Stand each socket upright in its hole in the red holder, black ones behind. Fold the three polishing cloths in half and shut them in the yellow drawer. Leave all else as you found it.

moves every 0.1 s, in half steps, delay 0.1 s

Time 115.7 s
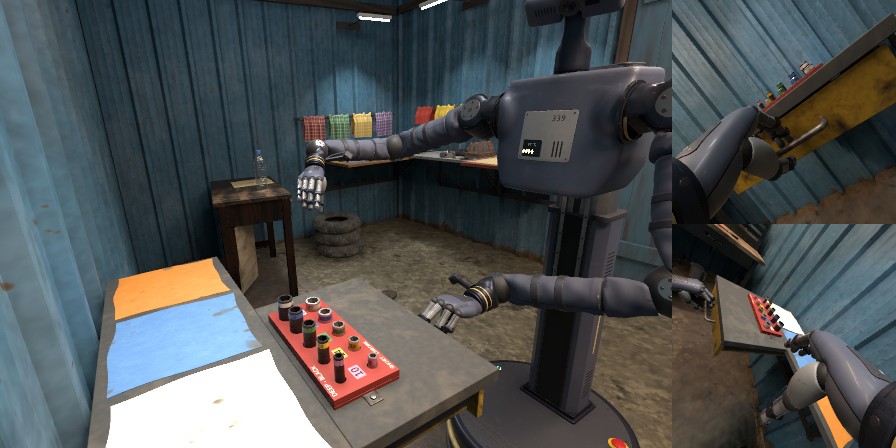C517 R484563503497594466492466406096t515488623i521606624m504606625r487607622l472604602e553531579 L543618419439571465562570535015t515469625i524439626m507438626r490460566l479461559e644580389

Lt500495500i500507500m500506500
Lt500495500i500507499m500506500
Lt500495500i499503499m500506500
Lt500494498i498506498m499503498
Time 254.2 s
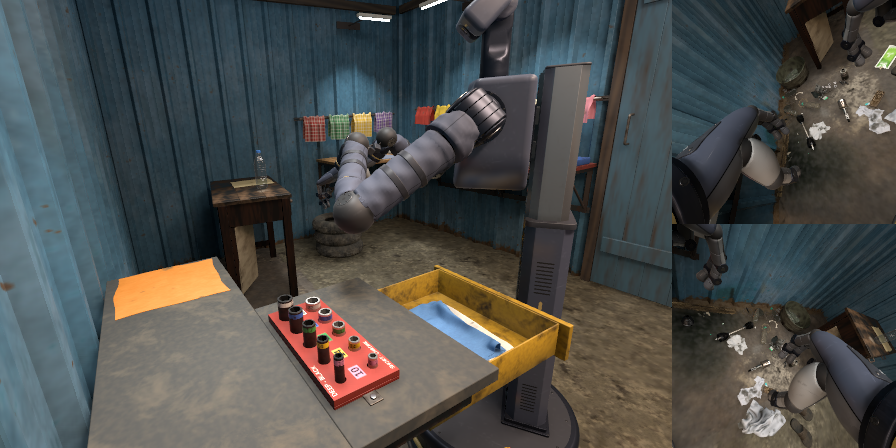C517 R514569576500600500404500528050t515514624i524580625m506580625r490540566l479539559e597555615 L492569533500600501580500440051t515486624i524420625m506420625r490460566l478460559e508552441

B571500499
B571500500
B569500500
B566500500
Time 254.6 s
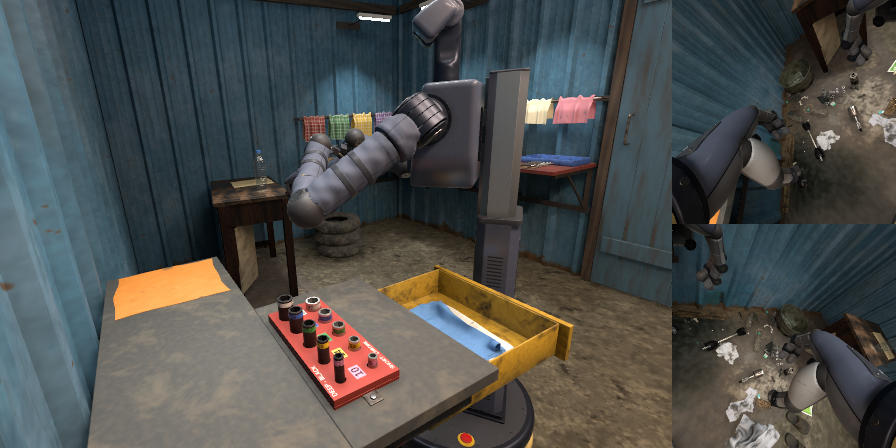C517 R487569590500600500404500528050t515514624i524580625m506580625r490540566l479539559e570555628 L465569547500600501580500439051t515486624i524420625m506420625r490460566l478460559e481552455

B562500500
B557500500
B551500500
B543500500
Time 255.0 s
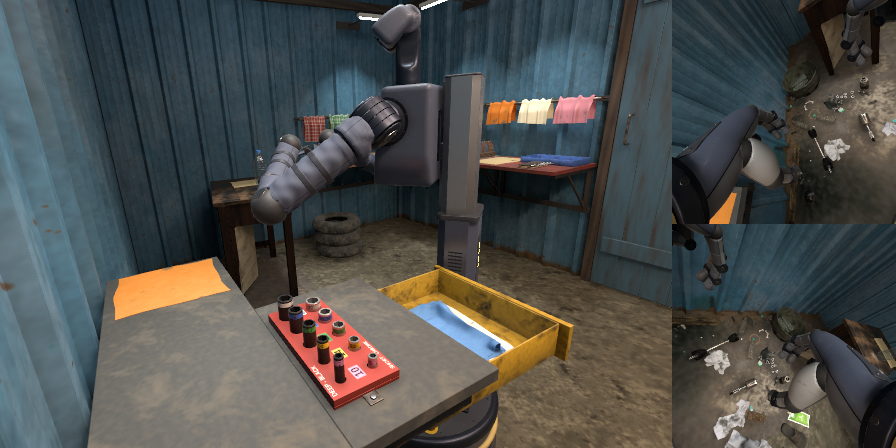C517 R464570601500600500404500528050t515514624i524580625m506580625r490540566l479539559e546555640 L442570558500600500580500439051t515486624i524420625m506420625r490460566l478460559e457552467

B535500500
B526500500
B517500500
hold
